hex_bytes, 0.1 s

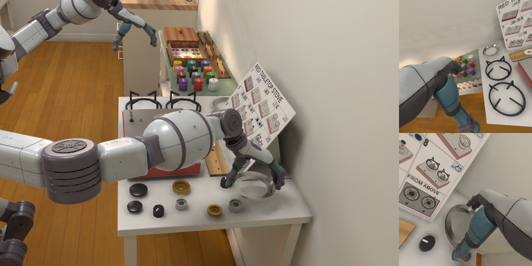R 231 780 958, 4 100 -7, 100 -3 9, 119, tips 21 -19 149, 31 134 151, 6 134 153. L -228 599 1594, 1 100 0, -86 1 -50, 119, tips 22 29 142, 30 -145 144, 6 -145 145. Base. Camera 843, 4 53 84, 100 -8 0

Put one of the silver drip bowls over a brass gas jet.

86C714784800800800037800800800800800800800800800800800800800800800000800800800800800800800800800800800800
